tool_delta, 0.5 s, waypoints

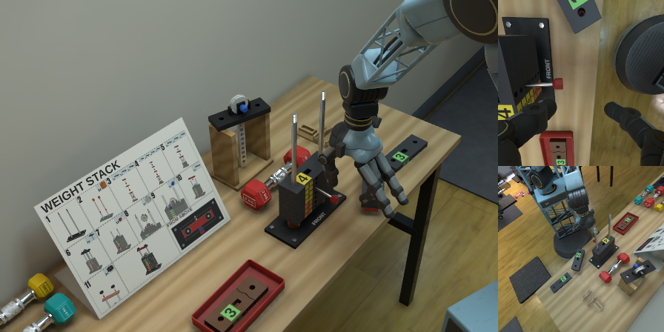R 191 1009 1069, -5 100 -8, 75 -1 -67, 64, tips 0 -45 176, 30 125 157, 0 42 178, -30 125 156. Camera 1186, -3 66 75, 100 4 0

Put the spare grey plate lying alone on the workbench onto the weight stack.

R701482521500509504501t500499500i500501500m500500501r500500500
